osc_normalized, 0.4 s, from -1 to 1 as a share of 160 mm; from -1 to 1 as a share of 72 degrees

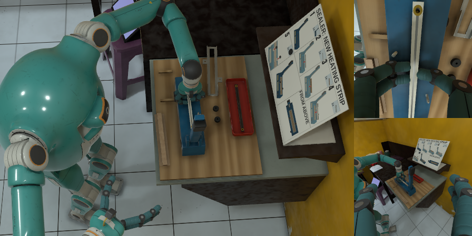R 412 -277 547, 24 93 -30, 97 -26 -4, 126, tips 0 -75 146, 12 74 147, -12 74 147. L 389 294 88, -2 1 -100, 91 42 -1, 8, tips 0 14 129, 12 -11 131, -12 -11 130. Base. Camera 634 -633 1816, -14 43 -89, 94 34 2

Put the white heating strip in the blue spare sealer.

[0.000, 0.000, 0.000, 0.000, 0.000, 0.000, -1.00, 0.000, 0.000, 0.000, 0.000, 0.000, 0.000, 0.000, 0.000, 0.000, -0.006, 0.002, -0.040, -0.001, 0.007, 0.000, 1.00, 0.000, 0.000, 0.000, 0.000, 0.000, 0.000, 0.000, 0.000, 0.000, 0.000, 0.000, 0.000]
